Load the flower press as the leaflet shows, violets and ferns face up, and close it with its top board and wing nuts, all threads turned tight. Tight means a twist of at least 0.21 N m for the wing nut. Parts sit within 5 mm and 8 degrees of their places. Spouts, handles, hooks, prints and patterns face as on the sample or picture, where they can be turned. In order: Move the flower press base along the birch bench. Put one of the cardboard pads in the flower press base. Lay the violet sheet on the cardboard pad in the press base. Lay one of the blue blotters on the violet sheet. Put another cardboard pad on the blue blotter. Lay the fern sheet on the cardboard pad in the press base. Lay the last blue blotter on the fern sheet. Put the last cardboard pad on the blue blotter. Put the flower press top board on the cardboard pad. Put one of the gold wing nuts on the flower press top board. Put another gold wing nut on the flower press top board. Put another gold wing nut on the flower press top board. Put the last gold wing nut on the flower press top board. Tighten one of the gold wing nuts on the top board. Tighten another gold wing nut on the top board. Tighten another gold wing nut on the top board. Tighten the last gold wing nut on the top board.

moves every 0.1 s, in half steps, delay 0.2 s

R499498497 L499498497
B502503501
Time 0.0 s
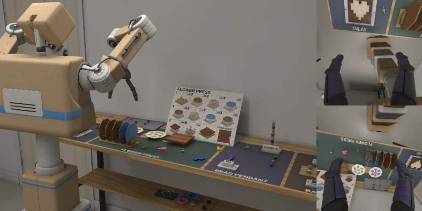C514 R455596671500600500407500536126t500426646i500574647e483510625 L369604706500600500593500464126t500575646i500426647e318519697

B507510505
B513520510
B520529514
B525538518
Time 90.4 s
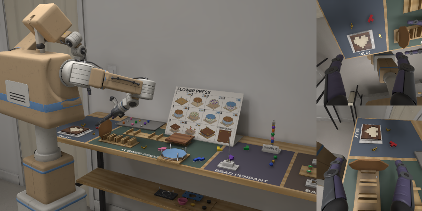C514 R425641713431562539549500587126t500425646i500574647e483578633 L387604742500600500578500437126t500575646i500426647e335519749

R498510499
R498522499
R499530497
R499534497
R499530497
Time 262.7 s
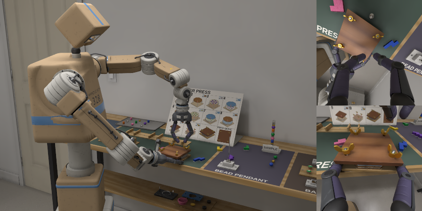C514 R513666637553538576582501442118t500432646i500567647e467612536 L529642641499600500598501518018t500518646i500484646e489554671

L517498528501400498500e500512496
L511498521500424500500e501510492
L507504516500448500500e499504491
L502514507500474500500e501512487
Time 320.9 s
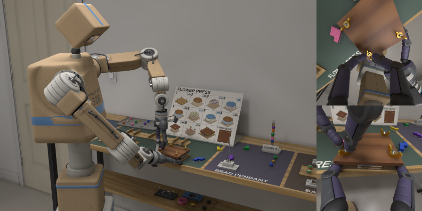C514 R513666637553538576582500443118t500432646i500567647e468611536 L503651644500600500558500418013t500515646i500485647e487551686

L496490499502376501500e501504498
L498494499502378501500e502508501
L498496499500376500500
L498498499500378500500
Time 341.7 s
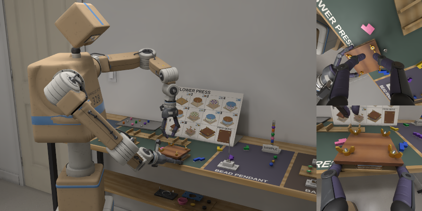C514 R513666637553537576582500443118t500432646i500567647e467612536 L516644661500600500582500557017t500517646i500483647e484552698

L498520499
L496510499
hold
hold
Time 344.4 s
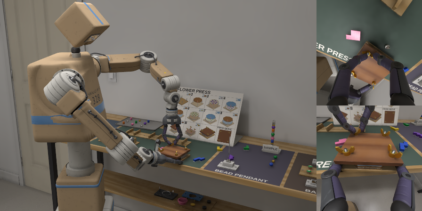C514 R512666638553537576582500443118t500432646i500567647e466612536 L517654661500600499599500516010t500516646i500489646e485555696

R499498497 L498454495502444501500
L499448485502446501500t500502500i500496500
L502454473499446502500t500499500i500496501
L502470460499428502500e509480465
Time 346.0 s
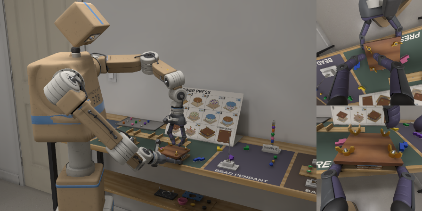C514 R512666637553537576582501443118t500432646i500567647e466612536 L521644631499600500425499566018t500518646i500483647e489554668

L496522500
L497512501
hold
L498498499
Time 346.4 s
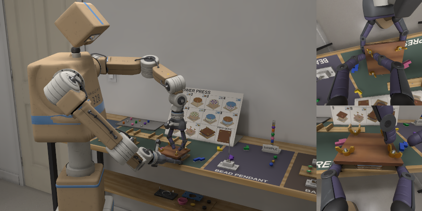C514 R512666637553537576582500443118t500432646i500567647e466612536 L521649631499600500423499564018t500518646i500483647e489557667

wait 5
L495508502t500497499i500503499
L494520504501502498500t500493498i500509497
L496524505501508498500t500497499i500503499
L497518501500516500500t500494498i500508497
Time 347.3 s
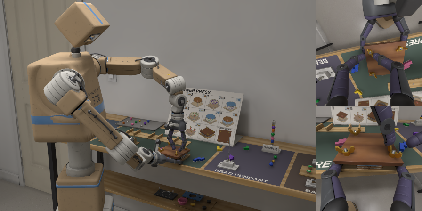C514 R512666637553537576582500443118t500432646i500567647e466612536 L521651631499600500423500564015t500516646i500485646e489559667

L496510500500534500500t500499500i500500501
L496502499498550499500t500496499i500506498
L496500500500558500500t500503502i500496503
L497500501500558500500i500495503
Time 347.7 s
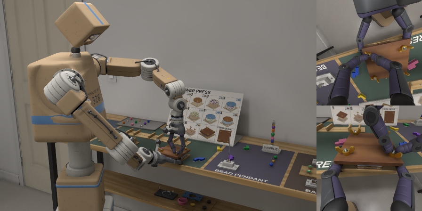C514 R512666637553537576582500443118t500432646i500567647e466612536 L521654631500600500436500577005t500512645i500490644e489560667

L498500499500558500500t500503501i500495503
L498498499500558500500i500497501
L497498501500560500500e500486489
L498500499500558500500
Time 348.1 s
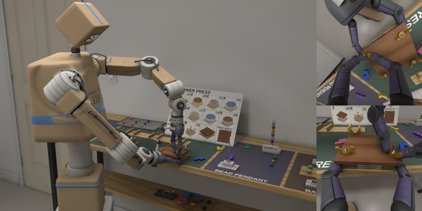C514 R513666637553537576582500443118t500432646i500567647e466612536 L521654631499600500477500597016t500516647i500484647e489558666

L494498498500480500500t500495499i500503500
Li500504499
Lt500493498i500505499
L495496496t500493498
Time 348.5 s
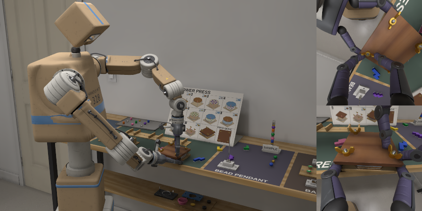C514 R513666637554537576582500442118t500432646i500567647e466612536 L522654632500600500479500598019t500519648i500483648e489557666

Lt500492497i500505498
Rt500511502i500481503 L495496496500490500500t500504497i500494498
Rt500501500i500498500 L495494496500468500500t500518497i500479498
Rt500498500i500502500 L496482499500452500500t500524498i500473498
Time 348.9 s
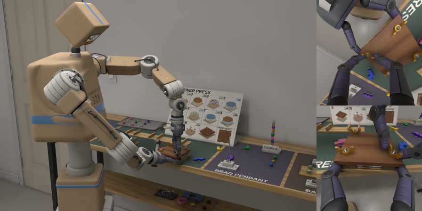C514 R512666637554537576582500442118t500432646i500567647e466612536 L521654632500600500478500598018t500518647i500483648e489557666

R497496501t500497501i500504501 L497462503500448500500t500517500i500480499
R497488501500500500500t500495501i500504501 L497436514500458500500t500506501i500493500
R497474501t500496500i500504500 L496408528500474500500t500500501i500501501e499442536
R497450501 L496396544500488500500e494422545
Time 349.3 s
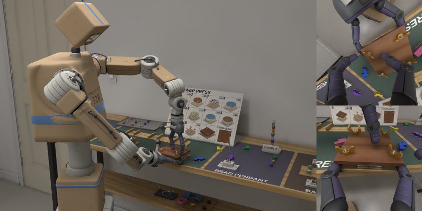C514 R513666637553537576582500443126t500428646i500572647e466611536 L521649631500600500448500586065t500541645i500459646e489555669

R499422502i500501500 L496400550499494502500e487422544
R496406494 L495418545499496502500e485434535
R490400488i500499500 L497446531
R478412472t500501500 L496472516502498501500
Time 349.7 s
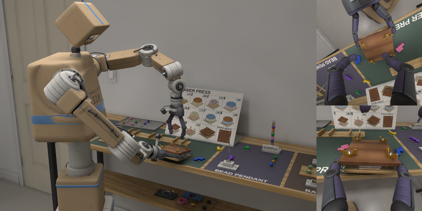C514 R513655637553537576582500442126t500424646i500575647e472606530 L521629640500600499440501580062t500540646i500461647e486539680

R465440452e510478442 L498488506
R456470440e498488437
R455498440e485502443 L496498499
R461516451
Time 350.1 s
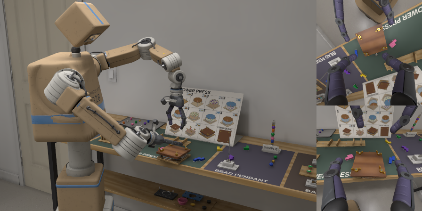C514 R506639628553538576582500442126t500426646i500574647e474602519 L521624644500600500439500580062t500540646i500461647e486536681

R477522472
R488520487
R495512496
hold
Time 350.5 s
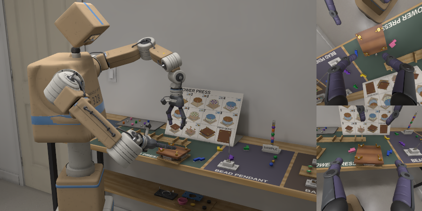C514 R501643621553537576582501442126t500426646i500574647e470604513 L521624644500600500439500580062t500540646i500461647e486537681

hold
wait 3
R497496503
hold
hold
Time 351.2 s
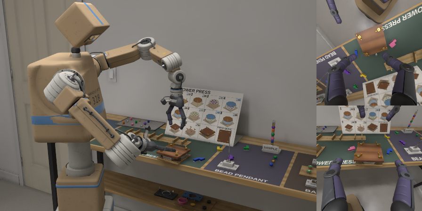C514 R501644621553537576582500442126t500426646i500574647e470605513 L521624644500600500439500580062t500540646i500461647e486537681

hold
hold
hold
hold
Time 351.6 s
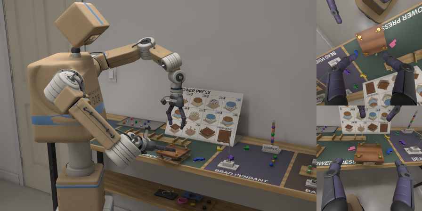C514 R501644621553537576582500442126t500426646i500574647e470605513 L521624644500600500439500580062t500540646i500461647e486537681

hold
hold
hold
hold
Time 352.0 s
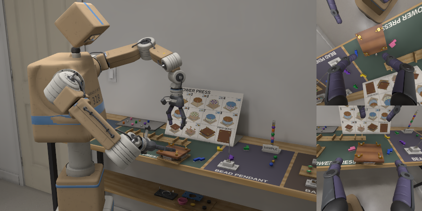C514 R501644621553537576582501442126t500426646i500574647e470605513 L521624644500600500439500580062t500540646i500461647e486537681

done
